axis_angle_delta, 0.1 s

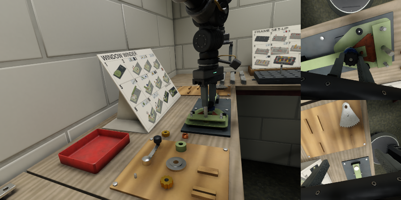R 484 -324 1033, 0 0 -100, -98 -20 0, 110. L 423 -19 922, 0 0 -100, 29 96 0, 31. Base. Camera 236 549 1126, 59 -75 -29, -80 -59 -11

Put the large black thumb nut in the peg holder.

right position: 0.0 0.0 0.0
left position: 0.0 -0.1 0.1; rotation: 0.00 0.00 1.00 28.9; gripper: 0.0
base: 0.0 0.0 0.0
